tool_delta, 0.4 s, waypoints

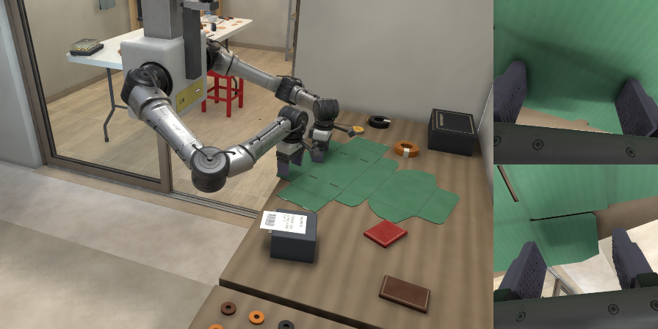R 163 695 1230, 3 100 4, -62 5 -78, 70. L 291 724 1387, 0 100 0, -36 0 -93, 94. Base. Camera 739, 1 49 87, 100 -3 0

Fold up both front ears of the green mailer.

R500495532 L500500512500500500500 B500500500
